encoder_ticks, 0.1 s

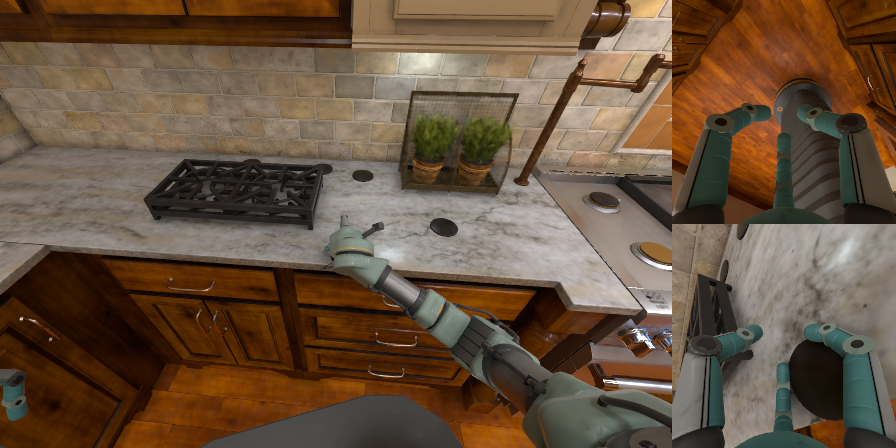R joints 35 21 -43 98 21 -89 -100, 654 -182 25, 81 -14 -57, -56 10 -82, 55, tips 0 -36 147, 31 17 146, -32 17 146. L joints 120 85 -117 137 -122 109 -14, 300 382 149, 1 0 -100, 87 -50 1, 35, tips 0 26 147, 22 -13 146, -22 -13 146. Torso joints 457. Base. Head -14 41. Camera 106 -19 585, 73 -19 -66, -25 -97 0
2444,2288,1563,3162,2291,1030,915,55,0,-36,147,31,17,146,-32,17,146,3416,3018,714,3606,662,3290,1888,35,0,26,147,22,-13,146,-22,-13,146,457,0,0,2048,1885,2518

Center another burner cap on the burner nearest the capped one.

2414,2288,1568,3212,2291,987,932,58,0,-36,147,31,21,146,-31,20,147,3415,3017,714,3605,662,3289,1888,35,0,27,146,23,-13,146,-22,-13,146,457,0,0,2048,1885,2518
